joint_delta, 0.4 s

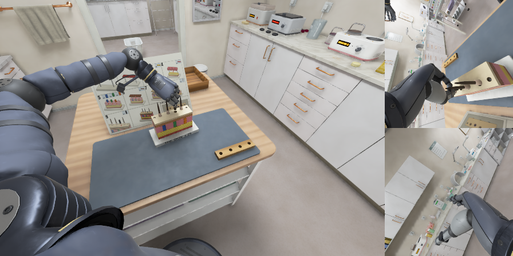R joints 63 103 -16 143 -137 101 -16, 375 -474 523, 98 -20 0, -20 -97 -11, 96, tips 15 -12 123, 21 106 124, 4 106 125, -13 107 122, -28 104 102. L joints 92 68 -93 88 132 -69 -109, 547 314 171, 44 -17 -88, 36 93 0, 1, tips 15 -35 124, 16 -56 126, 7 -45 63, -10 -42 56, -22 -41 51. Torso joints 697. Base. Head 25 47. Camera 123 33 559, 62 29 -73, 42 -91 0

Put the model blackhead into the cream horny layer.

R500500499500500500500500 L486503501505500516488499t501490497i502510496m500500500r500500500l501500501 B500500500 E499500
